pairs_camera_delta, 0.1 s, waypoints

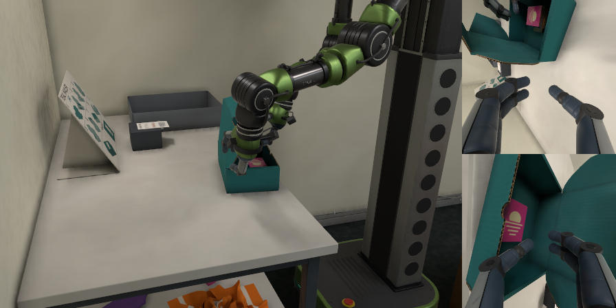R 75 -43 1362, -66 71 -24, -46 -64 -62, 23, tips 0 -17 145, 12 23 147, -12 23 147. L 2 8 1091, -27 32 91, 22 94 -27, 30, tips 0 24 145, 12 -22 146, -12 -23 147. Base. Camera 1375, 0 -93 -38

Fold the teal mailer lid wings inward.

R: position x=+3 y=+15 z=+9 rotation rx=-0.5 ry=+0.0 rz=+0.4 grip=+9 thumb thumb_x=+0 thumb_y=-8 thumb_z=+1 index index_x=+0 index_y=+1 index_z=+0 middle middle_x=+0 middle_y=+1 middle_z=+0 | L: position x=-7 y=+0 z=-1 rotation rx=-0.5 ry=+0.8 rz=+0.1 grip=+1 thumb thumb_x=+0 thumb_y=+1 thumb_z=+0 index index_x=+0 index_y=+1 index_z=+0 middle middle_x=+0 middle_y=+0 middle_z=+0 | base forward=+0 left=+0 turn_left=+0.0
